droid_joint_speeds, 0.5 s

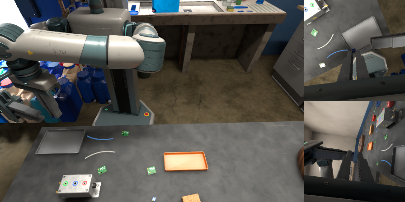R joints 79 52 -87 110 0 22 -9, 609 -37 175, 18 98 0, 0 0 -100, 16. L joints 107 17 -85 90 106 -100 65, 595 27 186, 0 0 -100, -17 -99 0, 9. Torso joints 587. Base. Camera 907 425 624, -69 -12 -71, -16 99 -1

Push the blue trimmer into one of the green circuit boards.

[0.00, -0.01, 0.00, 0.00, 0.00, -0.01, 0.00, 0.87, 0.00, 0.01, 0.00, 0.00, 0.00, 0.00, -0.01, 1.00, 0.000, 0.000, 0.000, 0.000]
